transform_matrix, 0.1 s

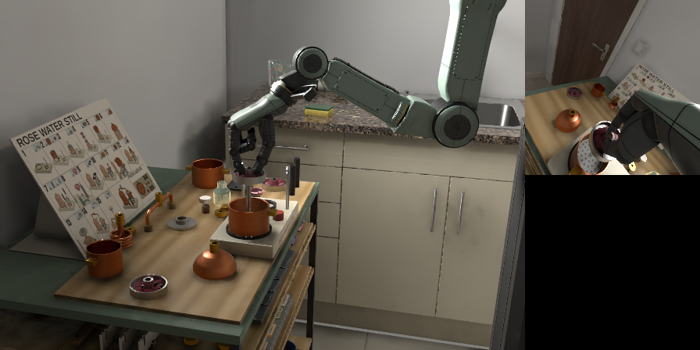R 523 168 1055, 2 11 -99, 94 33 6, 4, tips 19 39 148, 22 71 150, 8 54 76, -14 52 67. Base. Camera 173 1445 1504, 23 -91 -33, -97 -24 1
matrix: -0.335 0.942 0.020 0.523 0.937 0.331 0.112 0.168 0.099 0.056 -0.994 1.055; gripper: 0.004; thumb: 0.019 0.039 0.148; index: 0.022 0.071 0.150; middle: 0.008 0.054 0.076; ring: -0.014 0.052 0.067
base: 0.000 0.000 0.000

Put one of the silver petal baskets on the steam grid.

matrix: -0.334 0.942 0.019 0.523 0.938 0.330 0.109 0.168 0.096 0.054 -0.994 1.050; gripper: 0.000; thumb: 0.023 0.058 0.142; index: 0.024 0.054 0.144; middle: 0.008 0.053 0.077; ring: -0.014 0.051 0.068
